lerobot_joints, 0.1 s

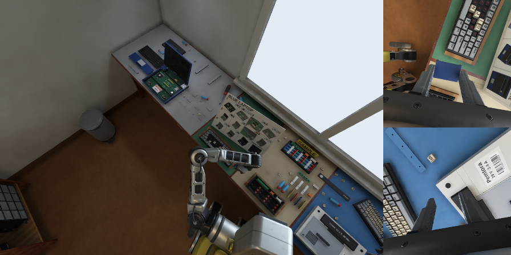R joints 92 78 -84 53 85 -97 104, 378 -652 114, 0 0 -100, -76 65 0, 44. L joints 125 31 -117 106 111 -86 147, 415 155 167, 3 20 -98, 99 -14 0, 46. Torso joints 292. Base. Camera 70 248 1268, 34 23 -91, 52 -85 -2
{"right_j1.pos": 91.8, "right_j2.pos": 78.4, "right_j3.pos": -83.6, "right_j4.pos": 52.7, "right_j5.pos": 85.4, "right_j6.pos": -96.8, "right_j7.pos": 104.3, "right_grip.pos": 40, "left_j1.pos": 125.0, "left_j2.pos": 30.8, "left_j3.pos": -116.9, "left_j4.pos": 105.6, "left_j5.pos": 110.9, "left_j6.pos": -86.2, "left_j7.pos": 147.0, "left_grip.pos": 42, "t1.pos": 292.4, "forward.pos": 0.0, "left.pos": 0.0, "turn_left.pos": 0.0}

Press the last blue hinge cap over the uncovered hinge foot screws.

{"right_j1.pos": 91.7, "right_j2.pos": 78.2, "right_j3.pos": -83.5, "right_j4.pos": 52.5, "right_j5.pos": 85.3, "right_j6.pos": -96.8, "right_j7.pos": 104.3, "right_grip.pos": 40, "left_j1.pos": 124.9, "left_j2.pos": 30.8, "left_j3.pos": -117.0, "left_j4.pos": 105.5, "left_j5.pos": 110.9, "left_j6.pos": -86.2, "left_j7.pos": 146.9, "left_grip.pos": 33, "t1.pos": 292.4, "forward.pos": 5.0, "left.pos": 0.0, "turn_left.pos": 1.8}
